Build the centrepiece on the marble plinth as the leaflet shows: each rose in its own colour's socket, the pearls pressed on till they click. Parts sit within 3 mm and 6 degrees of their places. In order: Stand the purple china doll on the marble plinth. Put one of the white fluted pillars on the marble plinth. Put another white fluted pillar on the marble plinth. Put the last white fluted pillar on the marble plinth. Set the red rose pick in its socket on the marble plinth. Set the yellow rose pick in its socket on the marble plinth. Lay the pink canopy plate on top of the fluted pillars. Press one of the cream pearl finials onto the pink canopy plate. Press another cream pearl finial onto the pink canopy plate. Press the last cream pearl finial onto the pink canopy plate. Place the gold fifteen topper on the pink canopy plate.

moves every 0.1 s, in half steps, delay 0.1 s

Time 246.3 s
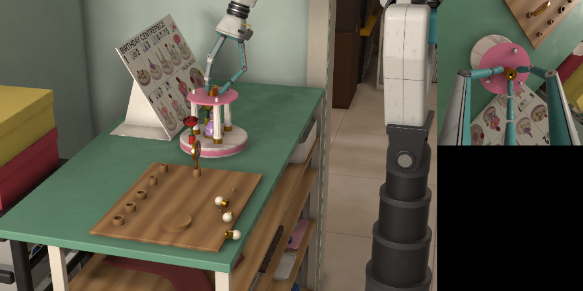C524 R498666721467593482406467505033t500476699i520511700m482510699e597590780

R499446434490528485500t500501501i498499500m500500501
R498470397485546475500t500503501m501500500
R498498369481560468500t500504501
R498522353482568464500t500506498i491495497m509495497
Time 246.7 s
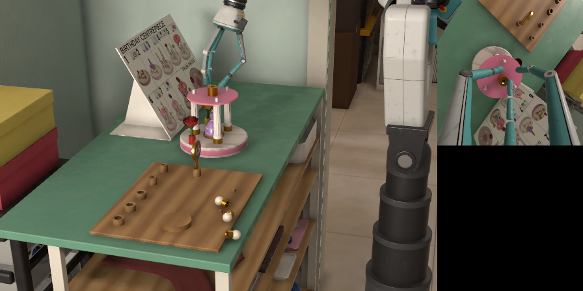C524 R498659711472594482405477522030t500478700i518511700m482511700e591584777

R499536344480572463500t500501500i499500500m500499500e385482431
R499542344483574462500i502501500e384486421
R500546345485574463500m495503501e388492414
R501552348489574463500e389502405
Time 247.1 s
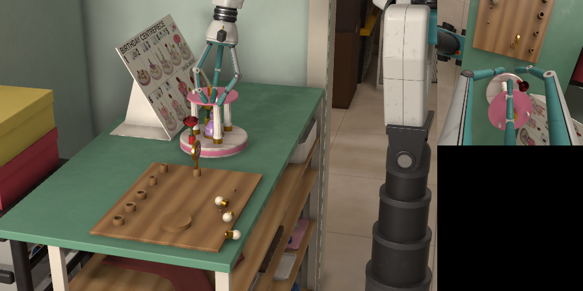C524 R498665686485597481419499559027t500479700i517510699m483509699e571580765

R500554349491572464500e395512402
R500556349493572464500e399520395
R499558351493572464500e407524390
R501562352496570463500
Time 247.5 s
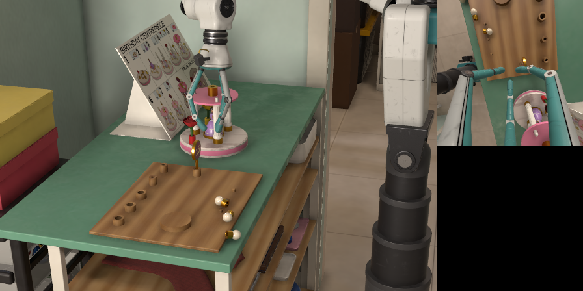C524 R498675660499598479455518587029t500479700i518510699m482511699e549582744

R502566355500570465500
R503568360500564468500
R503568372503558471500
R505562401501544478500
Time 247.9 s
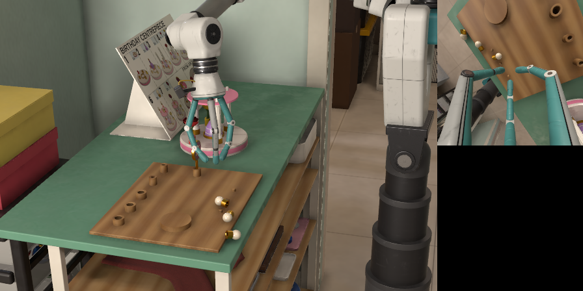C524 R499684640509597478489523597029t500479700i518510699m482511699e540586729

R506552430502530485500
R505532459500518493500
hold
R501504494500504500500
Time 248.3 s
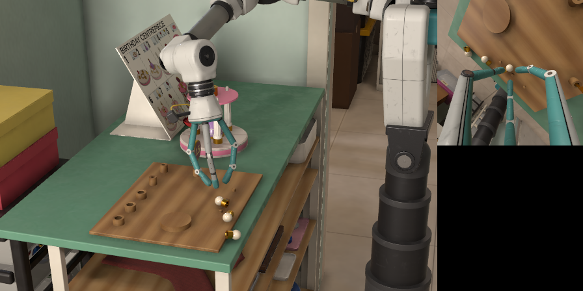C524 R500693628514596477508522597029t500479700i518510699m482511699e534593717

hold
hold
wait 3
R502520492498498499500
R505540487495496497500
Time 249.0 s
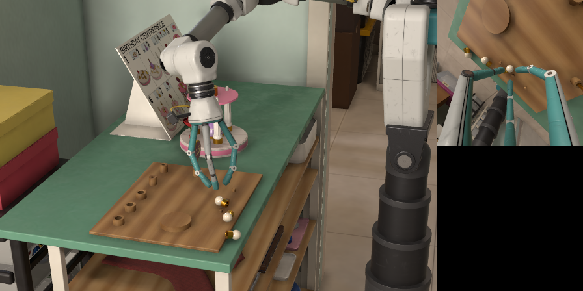C524 R500693629514596477508522597029t500479700i518510699m482511699e534594717

R509552484m501499501
R508550486m501499501
R506534490m501500500
hold
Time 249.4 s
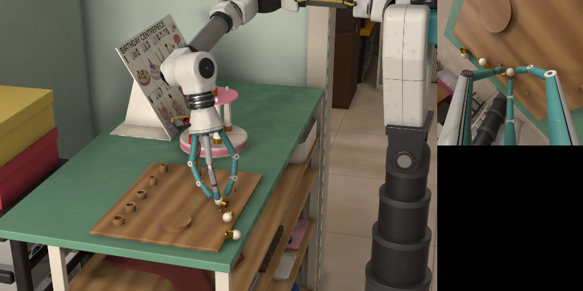C524 R501700627515596475507524597029t500479700i518510699m482510700e533599716

hold
R502500497t500503500i499499501m503498500
Rt500506500i497498501m504497500
Ri496498500m504497500
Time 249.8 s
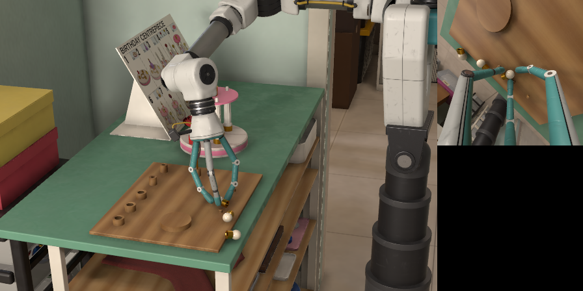C524 R501702626515596475507524597025t500481700i518510699m484510700e533601716

Rt500502499i498499499m502499499
Rt500506498i492496497m508495497
Rt500511496i487493495m513492495
Rt500512496i485491495m516491494
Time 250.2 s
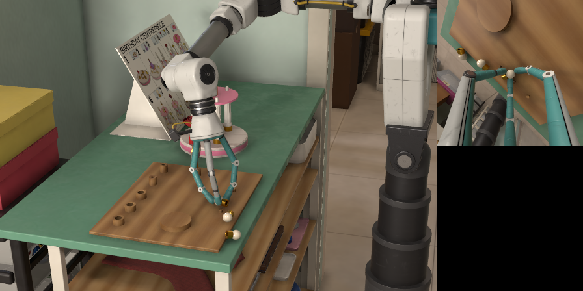C524 R501702626515596475507524597019t500485699i515508699m487508699e533601716

Ri485491495
Rm515491494
hold
hold
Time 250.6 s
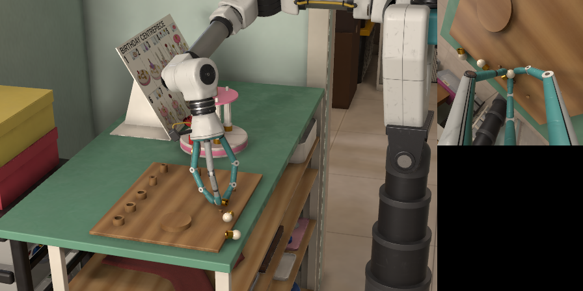C524 R501702626515596475507524597017t500486699i514508699m488507699e533601716

hold
hold
R501500498
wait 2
R502482501503500499500
R501464505505502499500e501472498
R497440526515508497500
R490424552528518496500
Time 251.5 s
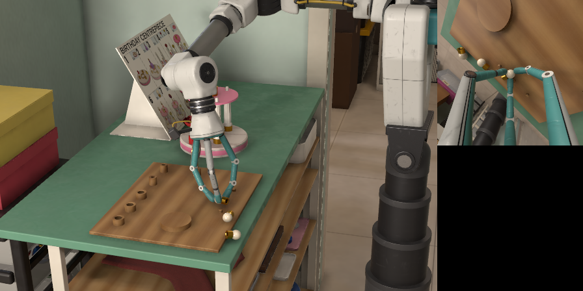C524 R501699627516596476508523597017t500486699i514508699m488507699e533597715

R484416579544526496500
R482414598555534497500
R479414611561538499500e513396454
R478418617563540502500e516402449
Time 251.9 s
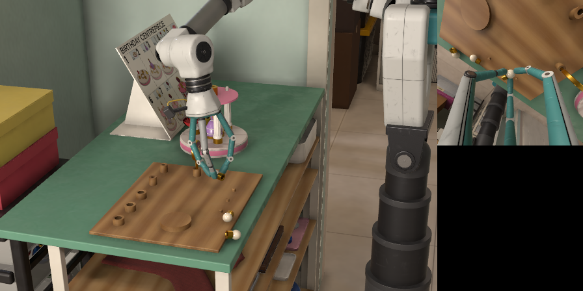C524 R499688639516599493519504598017t500486699i514508699m488507699e534585713

R476422620566540506500
R476426620567540509500e511438449
R478430621567538512500e507462460
R478436621567538516500e501484470
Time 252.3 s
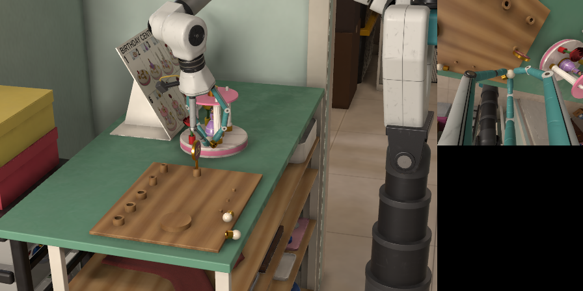C524 R495674663515595528543468585017t500486699i514508699m488507699e537569704

R477442623567536521500e499490469
R477446623567534523500
R477450623568532526500e499494467
R478454624568530530500e493506473
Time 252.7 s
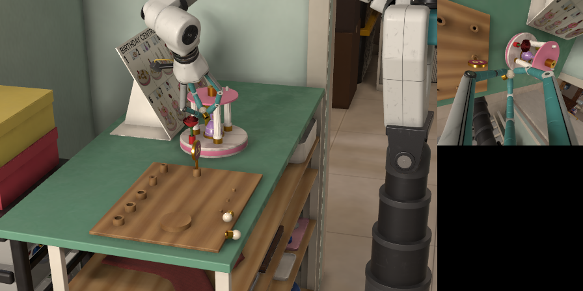C524 R491666682515583553560450562017t500486699i514508699m488507699e537567701

R478460624567528532500e492514479
R477470626566526534500e487530490
R478482621563522535500e484538491
R480498613559518534500e480552498
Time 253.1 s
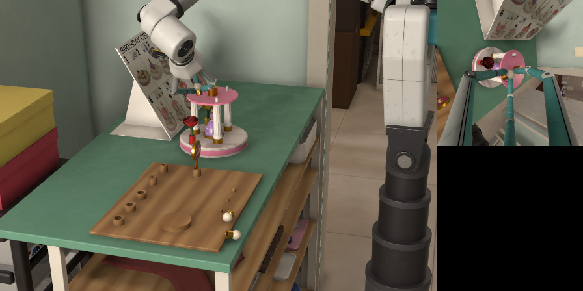C524 R487658705514561578577444531017t500486699i514508699m488507699e536568698

R486516587547512527500e480558502
R491528559533506519500e481560505
R496524530
hold
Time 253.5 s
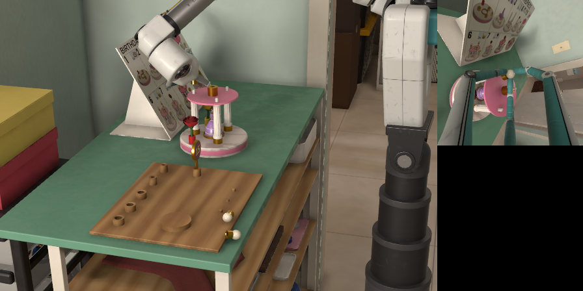C524 R484658721513540591587452509017t500486699i514508699m488507699e534576699

R502504501
R502500497502500501500
hold
hold
